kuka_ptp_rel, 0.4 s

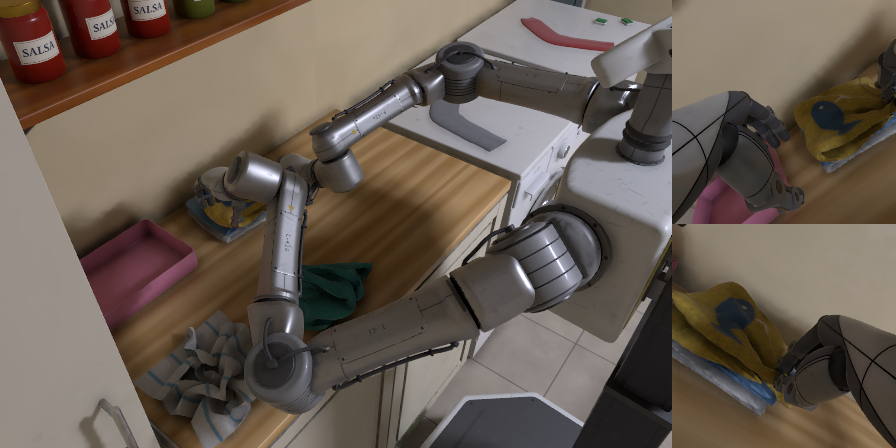R joints 90 14 -87 74 -150 72 -84, 734 131 61, 40 0 -92, 92 0 40, 0, tips 19 54 130, 25 63 136, 6 60 135, -11 55 132. L joints 38 57 -29 115 38 -73 45, 701 315 142, 21 -2 -98, -97 9 -21, 59, tips 12 -13 134, 25 -89 135, 6 -89 135, -11 -90 131. Torso joints 703. Base. Camera -80 836 915, 50 -55 -67, -75 -67 0

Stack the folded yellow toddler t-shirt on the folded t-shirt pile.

R: PTP_REL {A1 -0.13, A2 -0.28, A3 1.07, A4 -3.62, A5 3.09, A6 -2.55, A7 -3.49}
L: GRIP(59.6)
